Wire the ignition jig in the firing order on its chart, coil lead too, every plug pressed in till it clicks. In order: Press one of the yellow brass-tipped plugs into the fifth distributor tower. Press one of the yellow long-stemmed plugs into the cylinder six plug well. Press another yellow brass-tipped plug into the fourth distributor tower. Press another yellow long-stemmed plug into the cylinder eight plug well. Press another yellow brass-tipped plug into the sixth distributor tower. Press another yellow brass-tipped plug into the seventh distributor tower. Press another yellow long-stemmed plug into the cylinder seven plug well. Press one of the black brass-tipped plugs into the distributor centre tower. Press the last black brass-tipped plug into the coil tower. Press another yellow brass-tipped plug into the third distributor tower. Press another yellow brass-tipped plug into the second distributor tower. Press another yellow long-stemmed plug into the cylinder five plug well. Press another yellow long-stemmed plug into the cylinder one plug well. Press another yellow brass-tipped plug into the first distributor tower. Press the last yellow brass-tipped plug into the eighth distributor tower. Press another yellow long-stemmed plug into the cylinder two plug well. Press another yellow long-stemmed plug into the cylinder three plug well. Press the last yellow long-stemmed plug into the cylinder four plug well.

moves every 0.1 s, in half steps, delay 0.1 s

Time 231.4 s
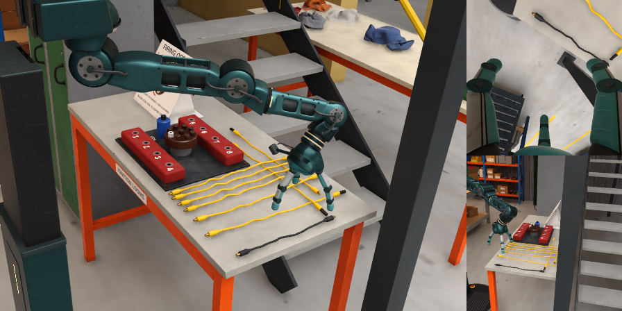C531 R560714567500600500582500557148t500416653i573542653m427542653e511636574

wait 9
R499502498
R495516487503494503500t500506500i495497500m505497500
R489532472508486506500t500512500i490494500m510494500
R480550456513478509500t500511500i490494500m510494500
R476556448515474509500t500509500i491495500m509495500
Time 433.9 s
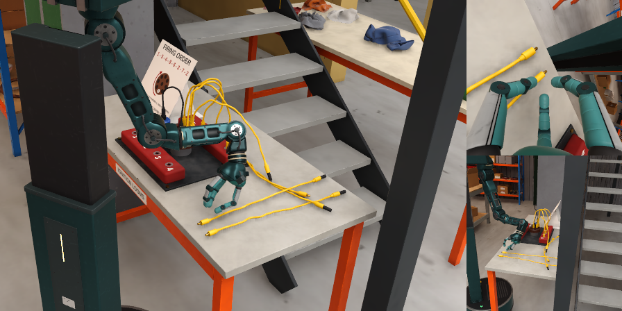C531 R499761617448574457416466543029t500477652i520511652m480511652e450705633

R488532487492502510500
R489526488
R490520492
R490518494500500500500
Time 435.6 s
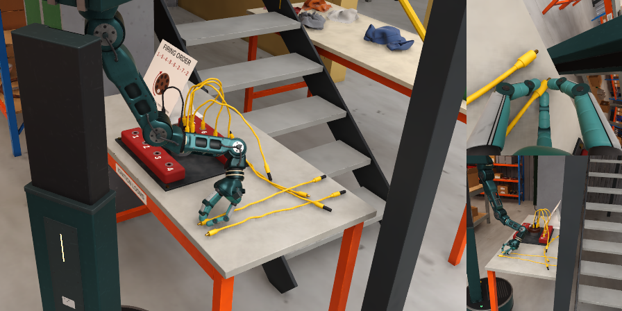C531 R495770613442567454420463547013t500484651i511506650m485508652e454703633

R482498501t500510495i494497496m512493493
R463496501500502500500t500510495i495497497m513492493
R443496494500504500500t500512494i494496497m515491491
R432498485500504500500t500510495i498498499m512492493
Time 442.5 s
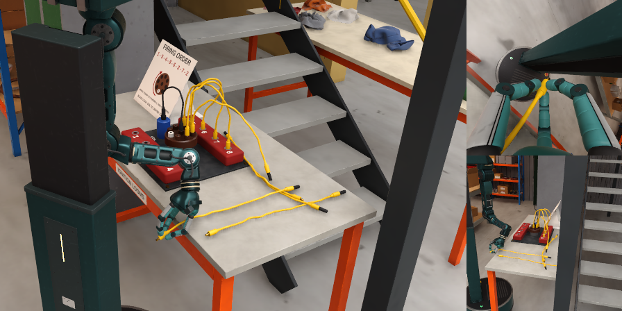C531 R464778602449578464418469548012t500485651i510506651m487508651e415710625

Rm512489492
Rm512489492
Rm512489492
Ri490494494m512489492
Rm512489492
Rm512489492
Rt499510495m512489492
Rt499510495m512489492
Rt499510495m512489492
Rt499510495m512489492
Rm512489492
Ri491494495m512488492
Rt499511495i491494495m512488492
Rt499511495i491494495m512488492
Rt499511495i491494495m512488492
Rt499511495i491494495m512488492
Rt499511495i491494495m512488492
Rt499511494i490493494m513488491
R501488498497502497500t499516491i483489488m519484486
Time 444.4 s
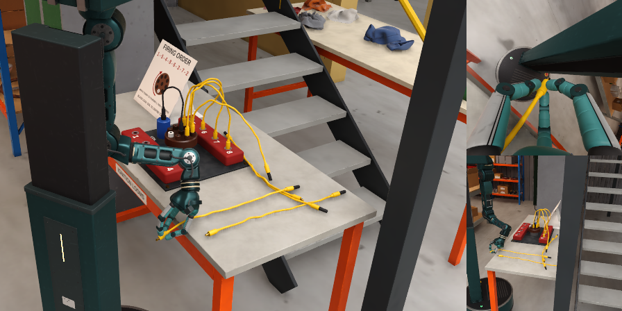C531 R464778602449578464418469548012t500485651i511506651m487508651e415710625

R505474495491508490500t499517490i482489487m520483485
R512456489485512483500t499517490i482489488m520483485
R522442480481516476500t499517490i482489488m520483485
R528434472480518472500t499517491i482489488m520483485
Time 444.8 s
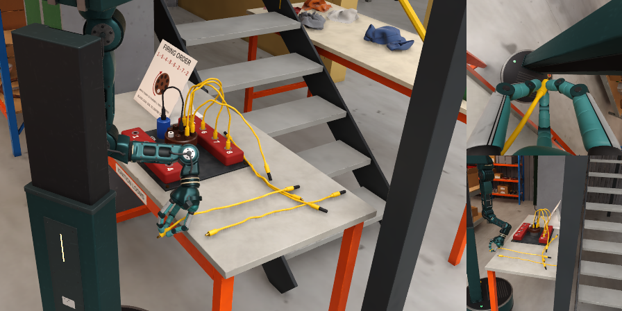C531 R465773601452579462419477554011t500486651i510506651m487507651e414710625

R531432467478518473500t499519489i480488486m522482482
R530432465478516473500t499521487i477486483m525480479
R531430461478514471500t499524485i474485480m528479476
R524426458478514471500t499524485m528479476
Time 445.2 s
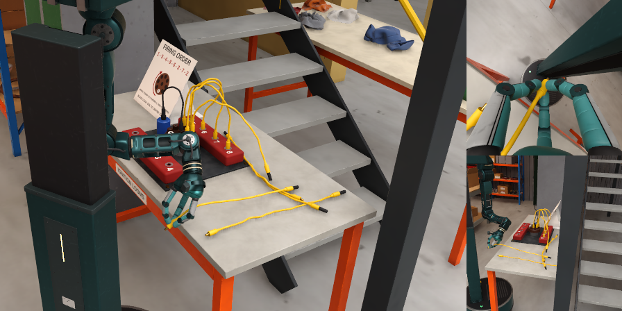C531 R471759594464582456424502565010t500486651i510506651m487507651e413710625

R517424456478516471500t499521488i478487484m525480480
R509422454478516471500t499519489i481489487m522482482
R502418452478514471500t499521487i478487484m525480479
R492416454478514471500t499524485i475485481m528479476
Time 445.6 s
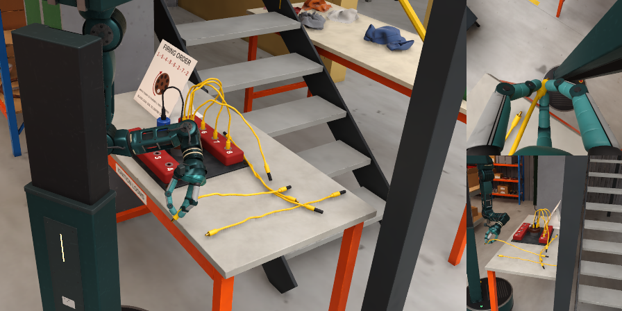C531 R476744585476581447435527571010t500486651i509505651m487507651e413710625

R485414458478516471500t499524485m529478476
R476412463480516470500t499524485m529478475
R469410469480516470500t499522487i478487484m526479478
R462416483482518472500t499524485i476486481m528478475
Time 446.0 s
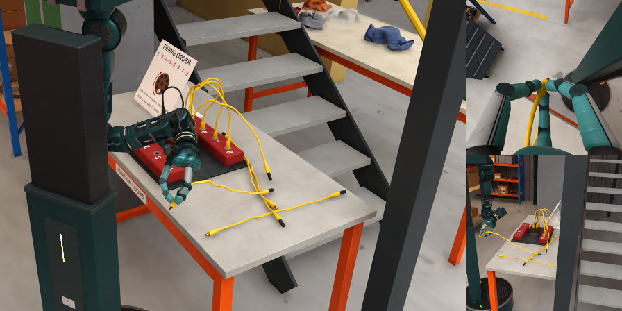C531 R473726576487577437451550571010t500486650i509505651m487507651e409710625

R461422500488520470500t499524485m529478475
R473448532499514471500t500521488i474485479m528484480
R493480566512506474500t500523486i472484476m530483477
R512508586522496480500
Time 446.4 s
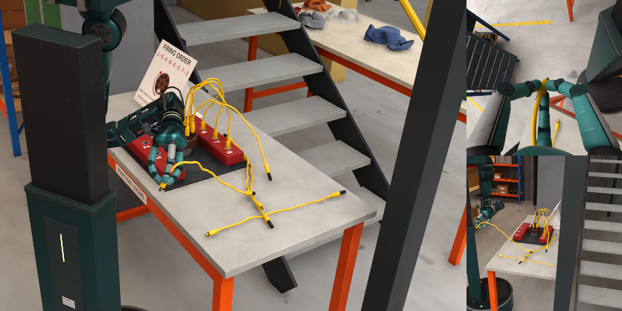C531 R466710576495574432472564572010t500486650i509505651m487508651e406709625

R526524592525488485500
R531530593524480490500
R531530595525474491500
R527528596525472493500
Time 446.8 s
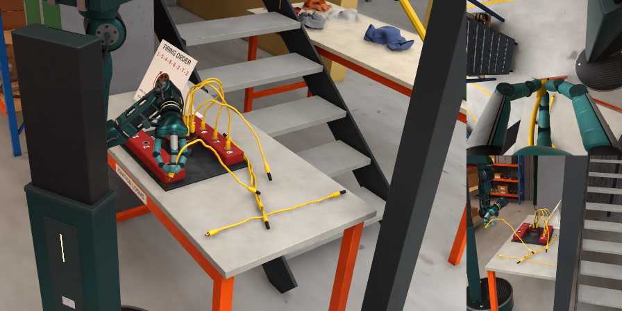C531 R471713594510582444474556579010t500486650i509505651m487508651e407710621

R525526597526470495500
R521526598524468498500
R518524601524466498500
R512522600524466498500
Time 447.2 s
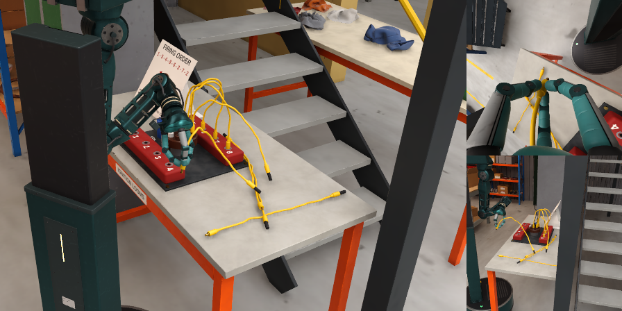C531 R476719614523589461460545580010t500486650i509505651m487507651e410710618

R506520602524466498500
R500518601522466498500
R494516603523466500500
R490516602523468502500
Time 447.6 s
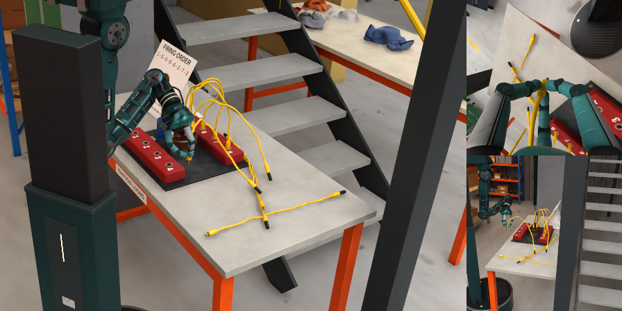C531 R478723635532593482443534575010t500486650i509505651m487507651e412710616

R486516603521470503500
R479516603519472503500
R475514602519472503500
R470514599519474503500
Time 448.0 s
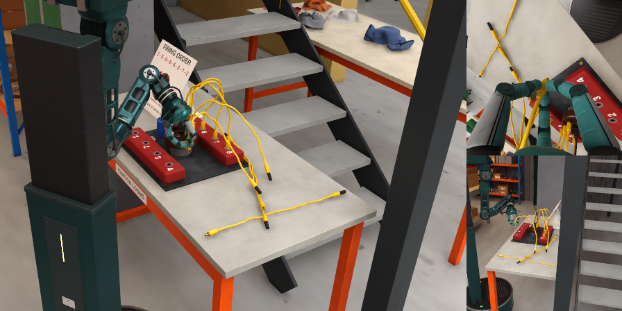C531 R475725656533594501428524565010t500486650i509505651m487507651e416710618

R468512597518476504500
R466512598516478504500
R466512600514480505500
R466512598513484503500
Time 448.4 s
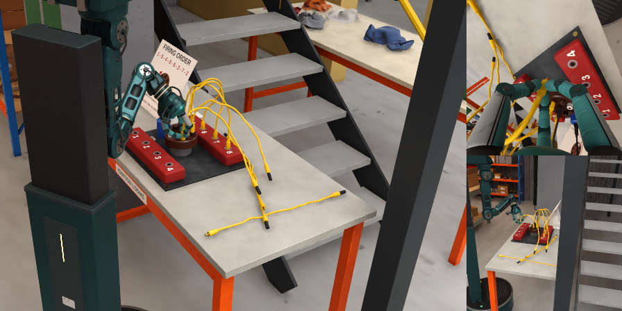C531 R468728676530594518418516555010t500486650i509505651m487507651e419711622

R466510598511488501500
R465508596509490502500
R468506597508492500500
R470504597508496498500
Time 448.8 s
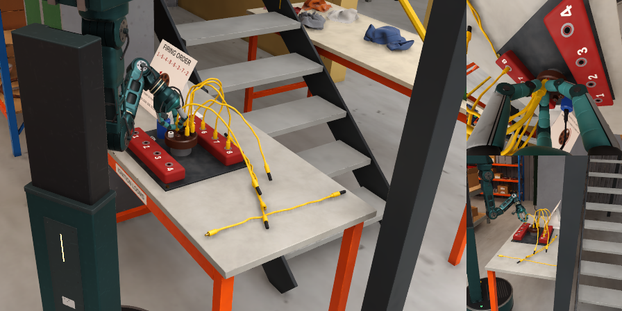C531 R461730697527593527413511548010t500486650i509505651m487507651e421710633

R472504598505498495500
R474508600502500493500
R480510596499504490500
R490514581497506488500
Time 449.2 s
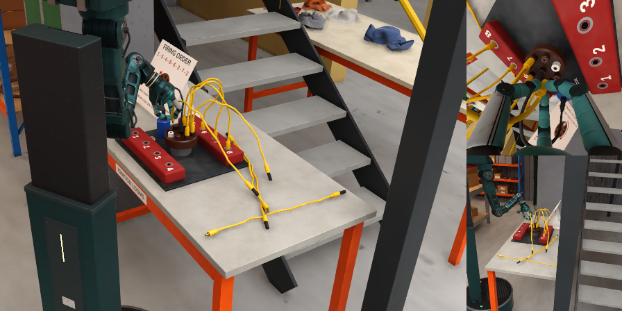C531 R456731717529591530413513547010t500486651i509505651m487507651e421708648

R501518560495504489500
R505520536496502491500
R509518518496502493500
R506514507497502495500i473484477
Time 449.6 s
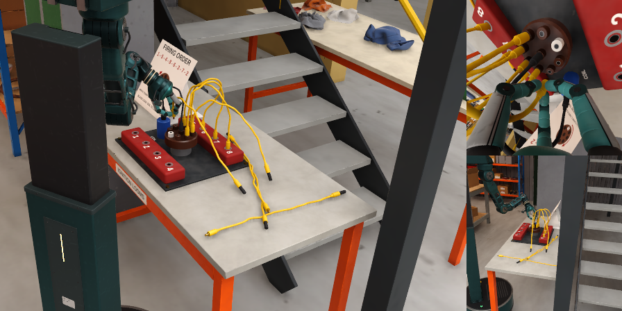C531 R455735731537589526416521549010t500486651i509505651m487507651e420703660

R505508503t500517491i479488484m523487484
Rt500516492i480489486m522487486
hold
hold
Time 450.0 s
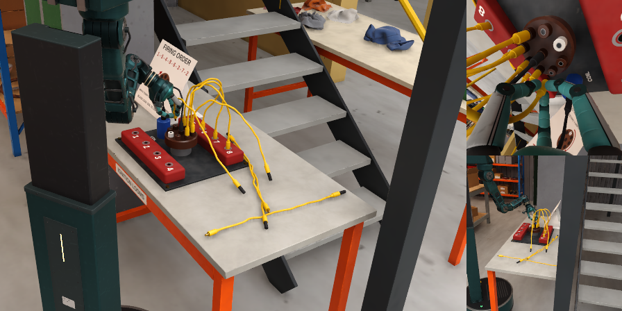C531 R456737732540589524417524550010t500485651i509505651m487507651e419703662

hold
hold
hold
R501508502495502503500
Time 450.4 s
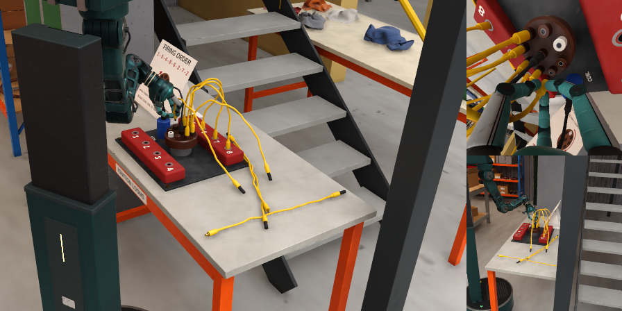C531 R456737732540589524416524550010t500485651i509505651m487507651e420703661

R502514501491504504500
R503516503491504506500
R502516501493502506500
R501514502495500503500
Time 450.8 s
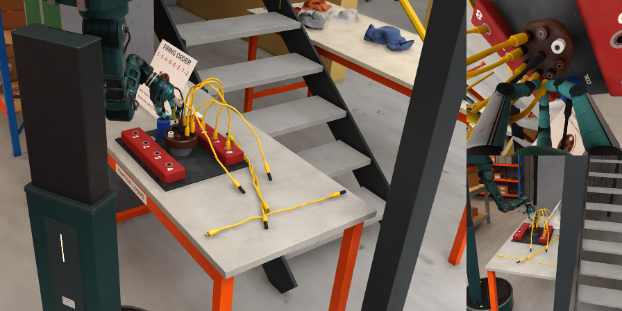C531 R456739732537591520417524550010t500485651i509505651m487507651e420701664

R500512500
R500512500
R500512500
R500510500
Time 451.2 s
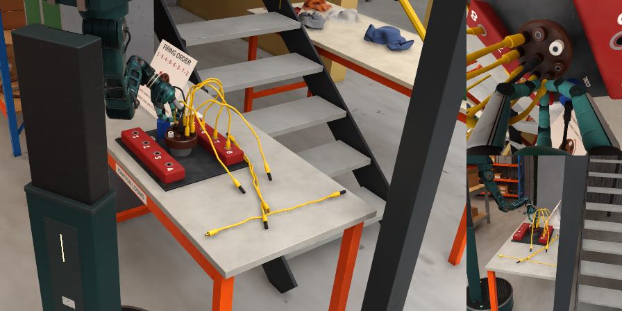C531 R456742732536592517416524550010t500485651i509505651m487507651e420701665

R500510500t500520489i477487482m525485482
Rt500522487i474485479m528484479
R500508500t500524485i472484476m531482476
hold
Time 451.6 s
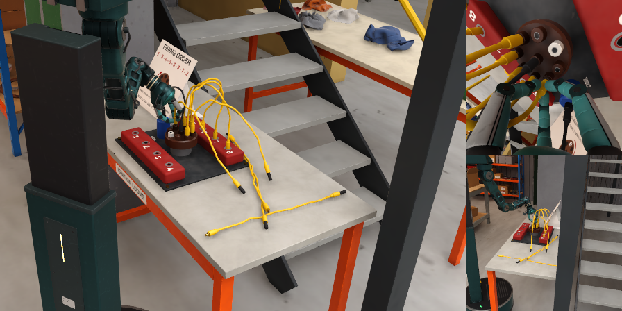C531 R456743732536591518417524550010t500485651i509505651m487507651e420701665

hold
hold
R502510499
R502514499
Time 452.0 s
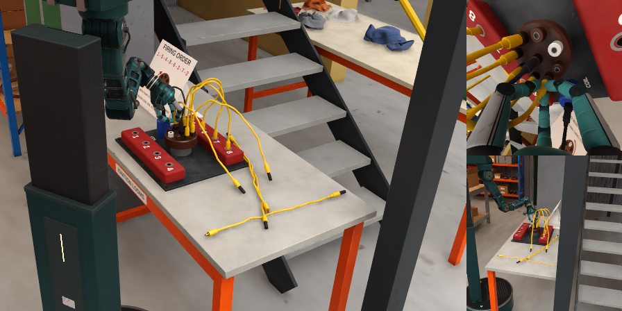C531 R456743732536591518417524550009t500486651i509505650m487507651e420701665

R502516499
R500518500
R502524499
R502528501
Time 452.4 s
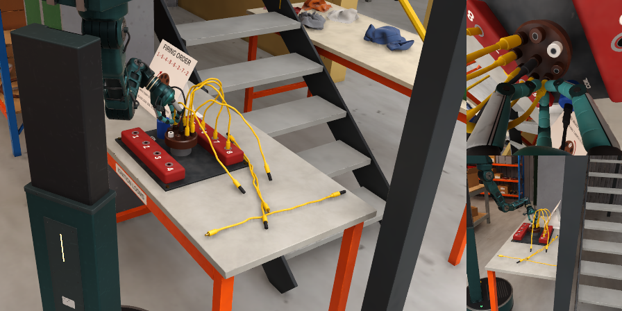C531 R456744732537591518417524550009t500486651i509505650m487507651e420701665

R502530501
R502530501
R502528501
hold
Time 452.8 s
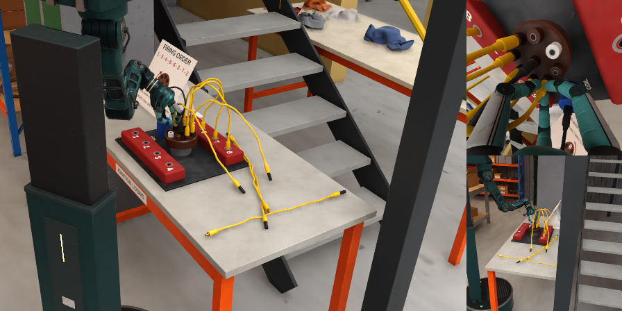C531 R456745732537591518417524550009t500486651i508505650m487507651e420701665

R502528501
hold
hold
R502520501497500503500t500521488i476486481m528484480
R502510501t500511495i488493492m515491491
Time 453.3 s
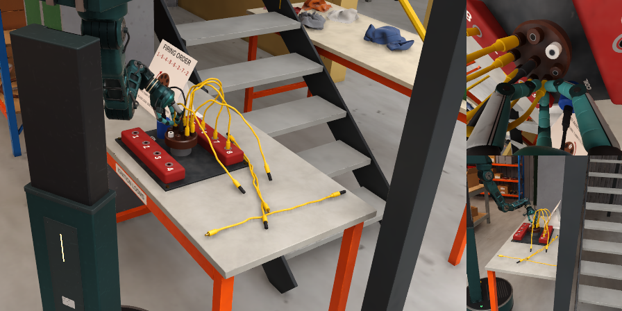C531 R456745732537591519417524550009t500486651i508505650m487507651e420701665

R502506501t500497500i504502500m500500499
R502502499t500493501i510506502m494503501
Rt500492502i511507503m493504502
R499496498t500493502m494504502
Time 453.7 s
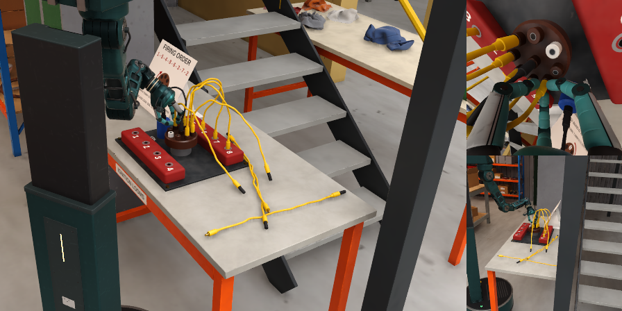C531 R456745732536592517417523550018t500482651i514508651m484509651e420701665

R495486495i503502501m497502501
R487474491t500496501m500500501
R478462487m501499500
R471452485499498498500t500499500i501500500m500500499
